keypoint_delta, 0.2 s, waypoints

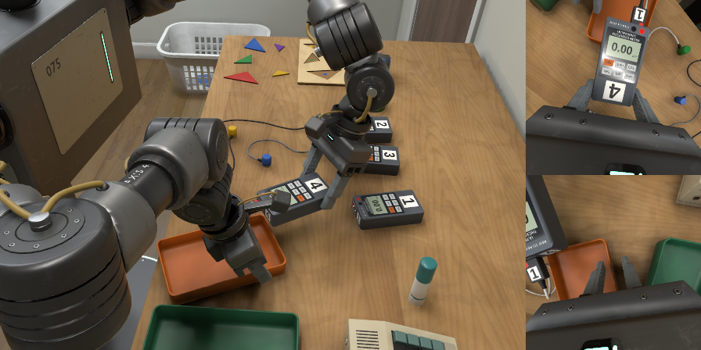R -7 633 499, 35 93 12, 34 0 -94, 30. L 93 592 635, -33 93 -16, -44 0 90, 65. Camera 686, 0 66 75, 100 0 0

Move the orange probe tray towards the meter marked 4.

R488468468500500500500500500 L476499482503498496490499511
